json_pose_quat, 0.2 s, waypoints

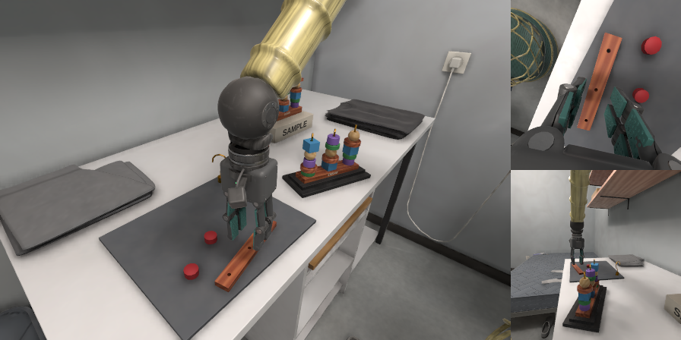R 648 86 847, -1 0 -100, 100 1 -1, 41. Camera 457 412 1204, 41 -75 -52, -87 -49 1
{"arm": {"position": [0.648, 0.086, 0.847], "rotation": [0.003, -0.705, -0.709, 0.002], "gripper": 0.041}}

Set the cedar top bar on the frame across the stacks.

{"arm": {"position": [0.649, 0.086, 0.828]}}
